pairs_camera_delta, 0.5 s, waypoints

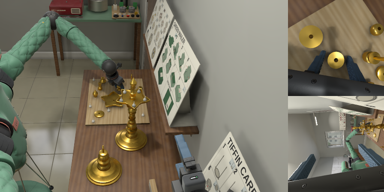R 93 152 733, -19 -64 74, 9 74 67, 110. L -158 -55 1840, 24 55 80, 75 42 -51, 53. Camera 1087, 5 -80 -59

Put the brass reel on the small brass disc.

L: position x=+0 y=+0 z=+0 rotation rx=+0.1 ry=-0.1 rz=+0.1 grip=-27
